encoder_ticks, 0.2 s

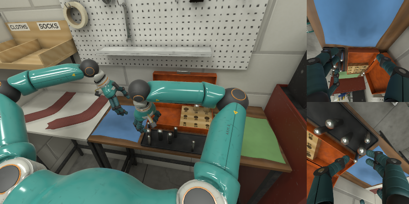R joints 127 52 -63 122 -88 100 149, 437 -40 98, 28 1 -96, -61 77 -17, 38, tips 0 -28 145, 12 27 147, -12 27 147. L joints 140 76 -89 107 -64 64 63, 531 92 132, 18 -42 -89, 98 8 16, 90, tips 0 54 146, 12 -53 147, -12 -53 147. Torso joints 317. Base. Camera -34 -179 596, 77 18 -61, 17 -98 -7
3492,2640,1329,3436,1050,3187,3744,38,0,-28,145,12,27,147,-12,27,147,3638,2908,1040,3270,1315,2778,2763,90,0,54,146,12,-53,147,-12,-53,147,317,0,0,2048

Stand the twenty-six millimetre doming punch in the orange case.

3490,2633,1324,3444,1042,3186,3761,38,0,-29,145,12,27,147,-12,27,147,3638,2908,1040,3270,1315,2778,2763,90,0,54,146,12,-53,146,-12,-53,146,317,0,0,2048
